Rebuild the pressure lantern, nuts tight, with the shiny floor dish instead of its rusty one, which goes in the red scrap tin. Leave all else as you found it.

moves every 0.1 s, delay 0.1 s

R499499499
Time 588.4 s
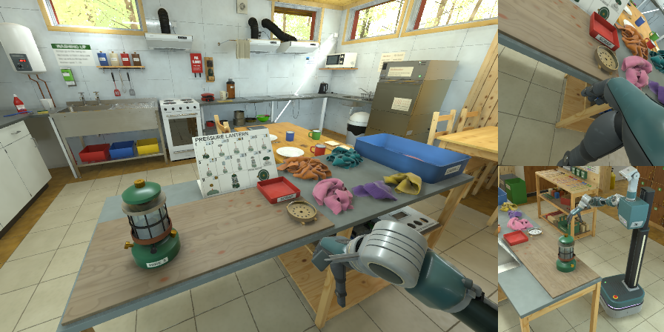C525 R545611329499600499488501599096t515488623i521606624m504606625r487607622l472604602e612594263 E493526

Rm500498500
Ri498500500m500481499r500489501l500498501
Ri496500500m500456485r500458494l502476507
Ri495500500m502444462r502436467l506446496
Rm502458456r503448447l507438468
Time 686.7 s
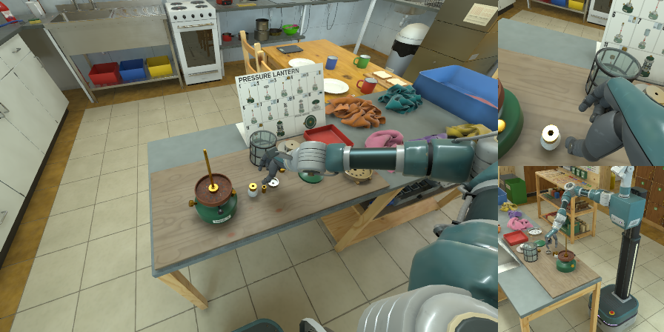C548 R505631358458590491478500598025t515519624i515575625m506544574r490540566l479539560e599556302 E480548

R449473476500487500500t500499500i500501500
R458477480500490501500
R470482485500493501500
R482489490500495500500
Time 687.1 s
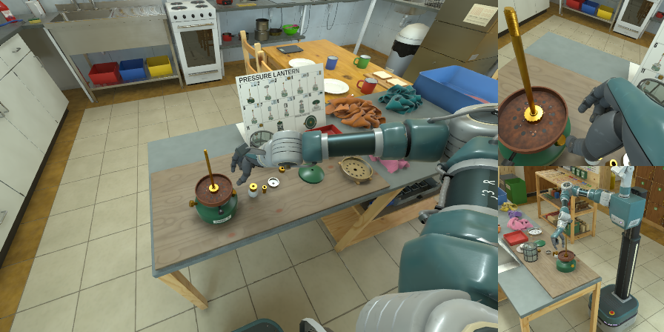C548 R485620348461591484461500592025t515519624i515574625m506544574r490540566l479539560e590552311 E480548

R491495495
hold
hold
hold
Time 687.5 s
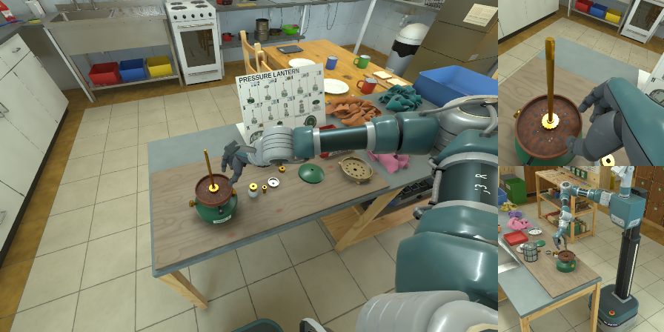C548 R481617346462591482457500590025t515519624i515575625m506544574r490540566l479539560e588550313 E480548

R488507494e492500507
R477514490500502500500
R473517488499512500500
R478515489500525500500
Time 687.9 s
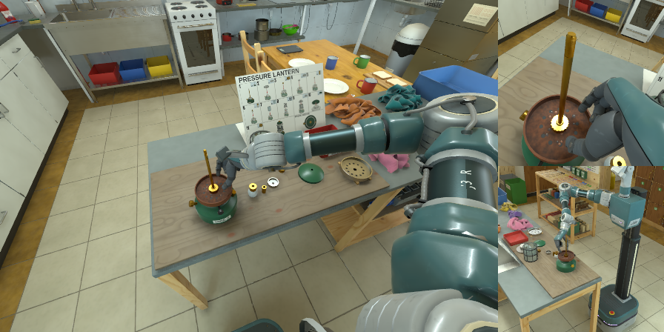C548 R475621343461591483459500591025t515519624i515575625m506544574r490540566l479539560e583551317 E480548

R487509490500540500500
R494503492501550500500e454522522
R498501493501557500500e438521523
R497501494500560500500e426518521
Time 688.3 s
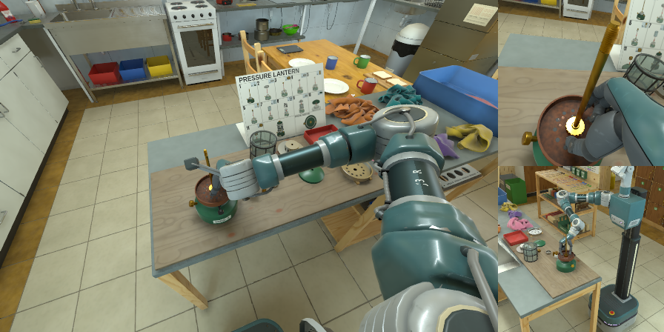C548 R470624341458591506516501599025t515519624i515575625m506544574r490540566l479539560e569561324 E480548

R496502494499561500500e418501517
R496502495500562499500e415482511
R496501496500562498500e418470503
R495501497500562498500
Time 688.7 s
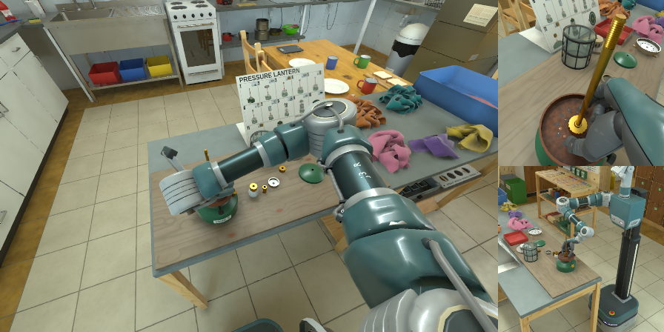C548 R470625340477590536586501552025t515519624i515575625m506544574r490540566l479539560e538562331 E480548

R496500498499562499500
R497502499499561500500
R496499501500552500500
R497499501500539500500
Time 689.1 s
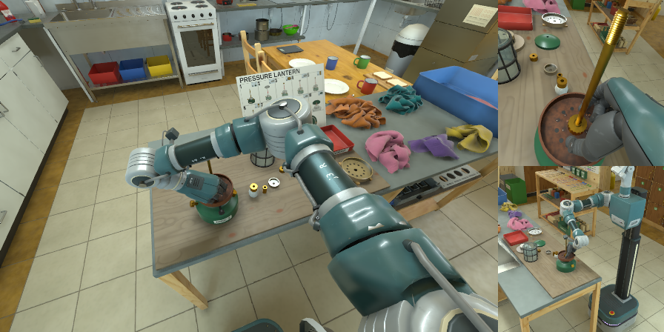C548 R470626340513591540595500469025t515519624i515575625m506544574r490540566l479539560e517560329 E480548

R499499500500523500500
R500500499
hold
hold
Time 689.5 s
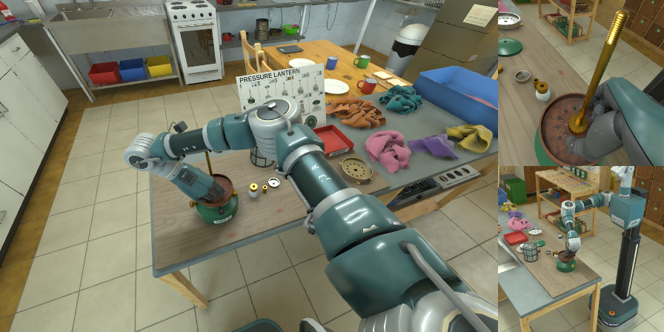C548 R470626340524591535582500443025t515519624i515575625m506544574r490540566l479539560e512559328 E480548

R499500498500511500500e491489498
R499500497500525500500e486482497
R497499500500541501500e488487497
R496500502500552501500
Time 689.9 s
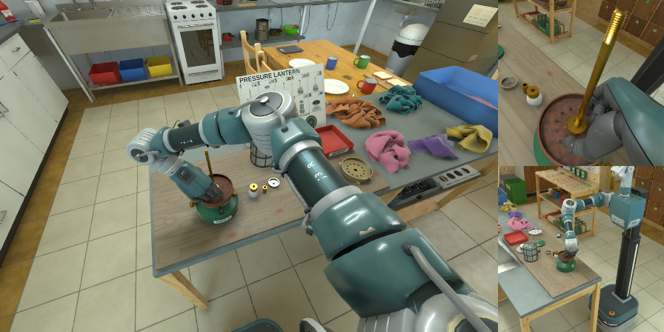C548 R470626340532590529568500426025t515519624i515575625m506544574r490540566l479539560e509555327 E480548

R498500505500558501500
R500501505499560501500
R502501505500560501500
R502501505500560500500e545504509
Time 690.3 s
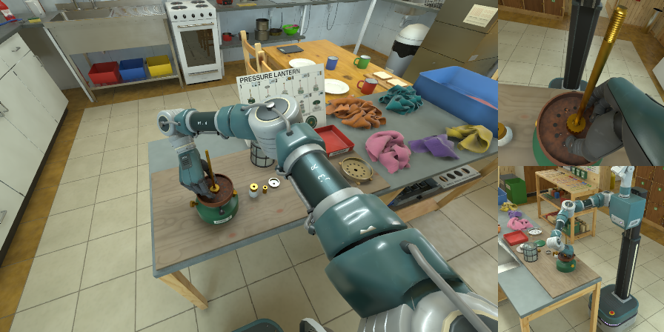C548 R470626340542591501503500400025t515519624i515575625m506544574r490540566l479539560e512559328 E480548

R503501504500559500500e558503508
R503500504500559501500
R504500502500560501500
R505500501500558501500t500503500i500498500
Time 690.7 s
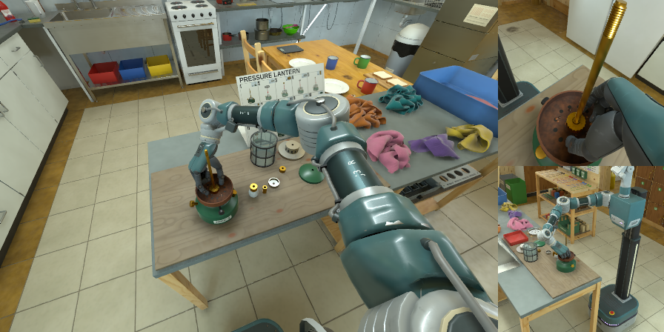C548 R470627342526590466420501439025t515519624i515575625m506544574r490540566l479539560e534560331 E480548

R504500499500548502500t500508500i500492500
R502500497500536502500t500502500i500497500
R500500497500520501500t501509499i501492499m500500499r500500499l500500499
Rt501516496i502485496m500500497r500500497l500500497
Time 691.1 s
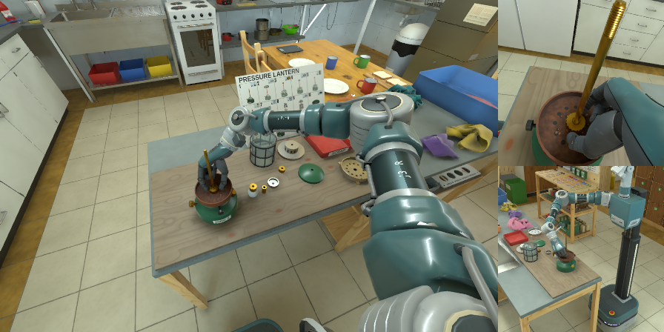C548 R469627342501590457400500497018t515524624i515570625m506544574r490540566l479539560e559557328 E480548

Rt501521494i502480494l501500497
Rm500500497r500500497
Rt501519494i502484495m500500497r500500497l501501498
Rm500500497l500500498
R499500499501498500500m500500497r500500497l500500498
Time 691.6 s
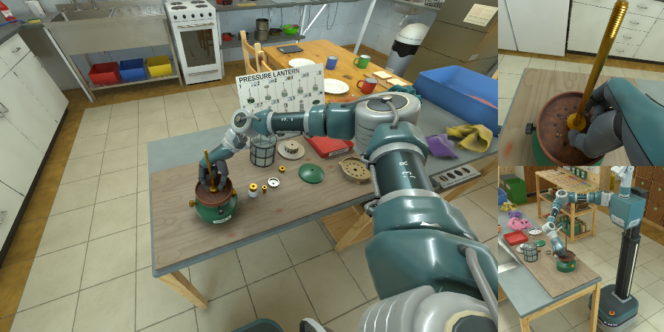C548 R470627342500590457400499499010t516529623i515565624m506544570r490540562l479539556e561557327 E480548

R499501499501489500500m500500497r500500497l500500498
R498502499500478499500
R497502498500471499500i502483495m500500497r500501497l500501498
R497503498500470500500
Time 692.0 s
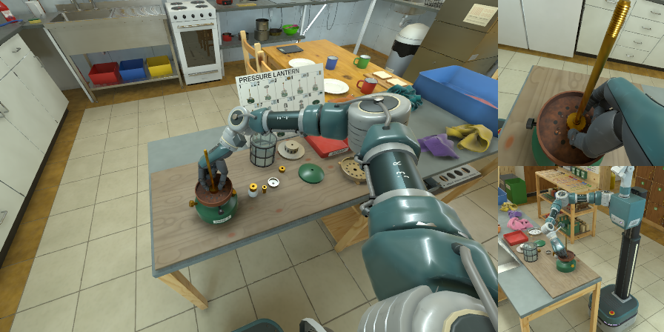C548 R469627342506591458401499485010t517529623i516565624m506544566r490540559l479540554e556558329 E480548

R497503498500470500500
R498503497500470499500t499518495m500501498r499501499l500501499
R498503497501470499500
R499502497501472499500
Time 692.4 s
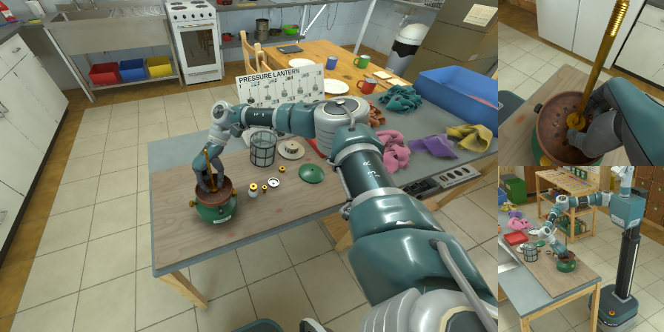C548 R469627342522591464416499446010t518529624i515565624m506544564r490541557l478541552e541561331 E480548

R499502497500481499500t497518494r500502499l500501499
R500503498
hold
hold
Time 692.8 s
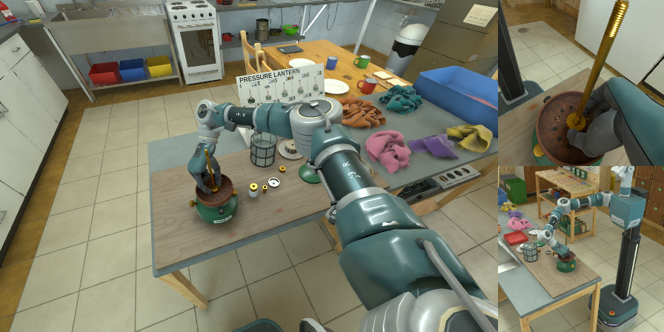C548 R469627342531591471433499425011t517529624i515565624m506545563r490543556l478542551e531561331 E480548

R500503498501491500500
R500502496501482500500t498516495
R499502495501470499500
R499502494501463499500
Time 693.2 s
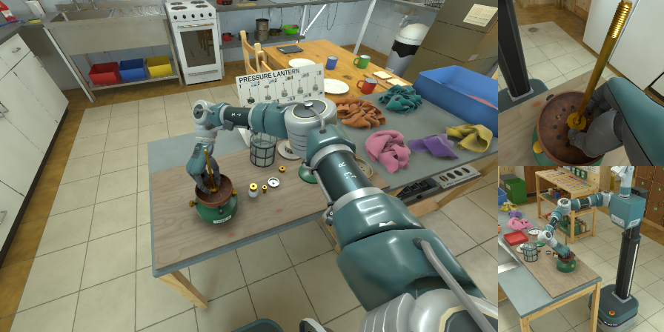C548 R469627341533591475443499418010t516529624i515565625m506545563r490543556l478542551e528561331 E480548

R499502495500466499500t499515495i503484495
R500502495500474499500
R501502497500485499500i503485495
hold
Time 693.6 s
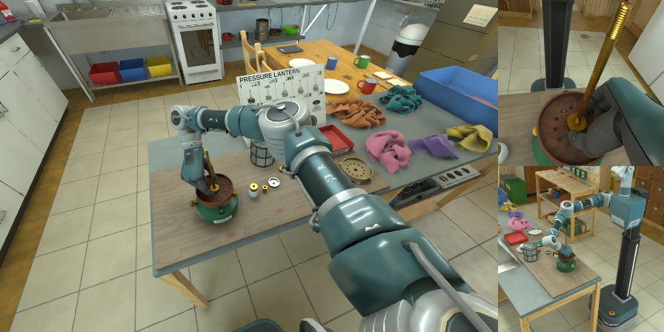C548 R469627341541591492483499401011t515529624i516565624m506545563r490543556l478542551e516561329 E480548

hold
R501502498
R501502498500499500500
R501502497500492500500
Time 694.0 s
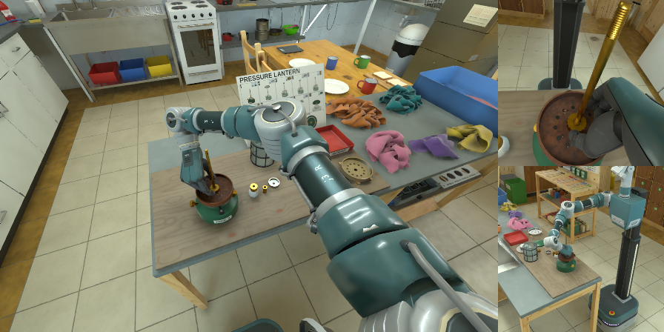C548 R469627341542591495488500401011t515529623i516565624m506545563r490543556l478542551e515561328 E480548

R501503496501482500500
R501503495501470499500
R501502494500463499500
R502502495500466499500
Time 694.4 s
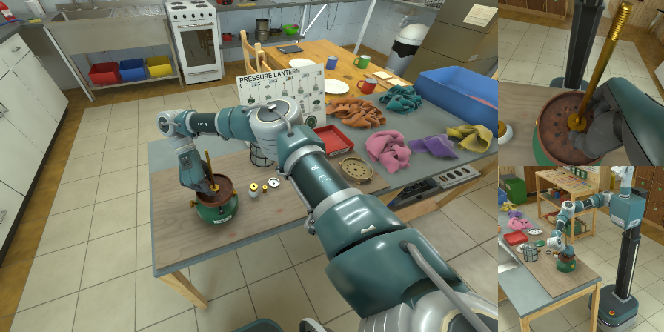C548 R470627341541591505511500401011t515529623i516565624m506545563r490543556l478542551e511560328 E480548

R502502496500474500500t501516496i502487496e492491498
R502502497500485500500
hold
hold
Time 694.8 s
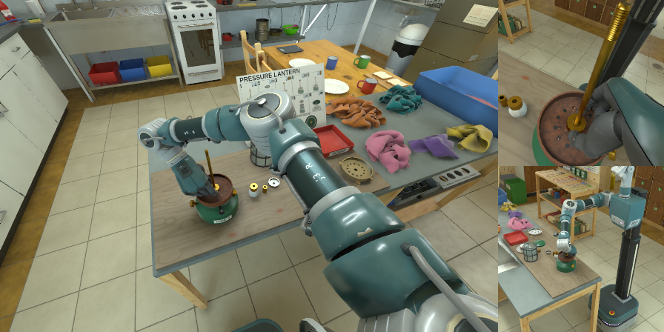C548 R470627340537591520547501412011t515528624i517564624m506545563r490543556l478542551e508556327 E480548

R502501497500489499500
R502501496500477499500
R503501496500463499500
R503501496500452500500
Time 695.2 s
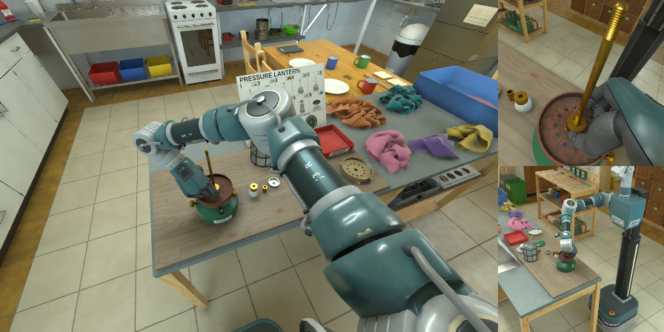C548 R470627340533591526560500420011t515528624i517564624m506545563r490543556l478542551e508554326 E480548

R504501496500446500500t501515496i501488497
R505501497500445499500
R505501498500445499500
R505501499500445499500i501487496
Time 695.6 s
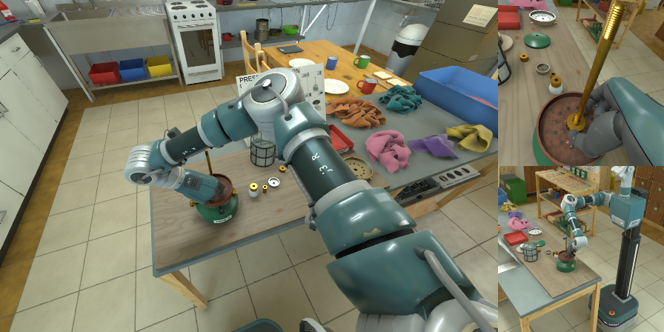C548 R470627340508591541598501479011t515529624i517565625m506545563r490543556l478542551e511546327 E480548

R505501501500446499500e535485506
R504501502500446500500e543489506
R503501503500445500500e548485503
R503501503501445500500e558491501
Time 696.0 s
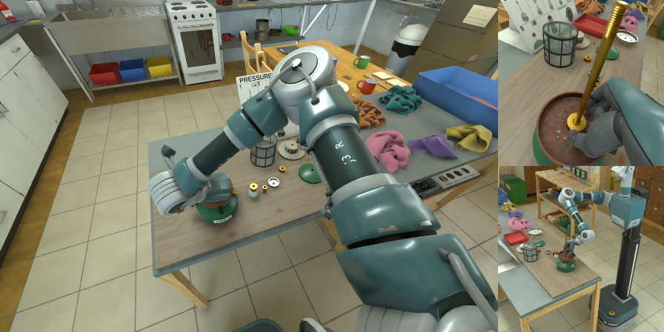C548 R471627340477591536585501553011t515529624i516565625m506545563r490543556l478542551e524539330 E480548

R502501504500445500500e578509499
R501501504500445500500e591526493
R500501505501445500500e591534484
R499501505501447500500t501511497i501490497e575529479
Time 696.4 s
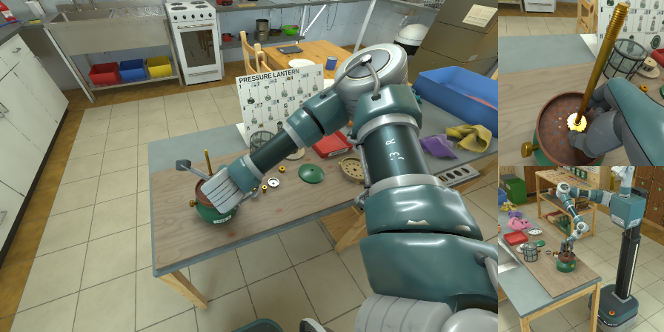C548 R471627341459591509524501597011t515529624i516565624m506545563r490543556l478542551e552541329 E480548

R499501505501456500500t500504499i500497499e548517482
R498501503501467501500t499500500i500501500e527507488
R498501502501482501500t499500500i500502501
Rt499499500i500503501
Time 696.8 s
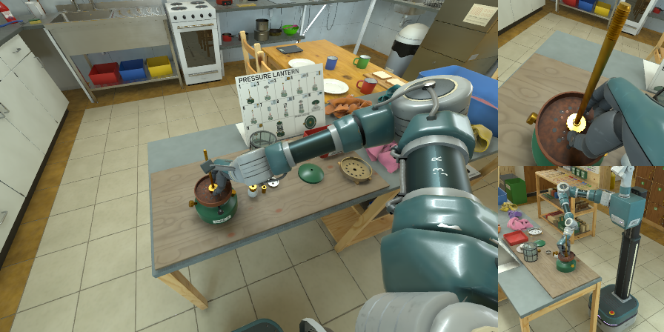C548 R470627342461591484463501593013t516526624i515565624m506545563r490543556l478542551e573548323 E480548

Ri500503500
Rt498499500
R501500499
R501500499500501500500t498499499
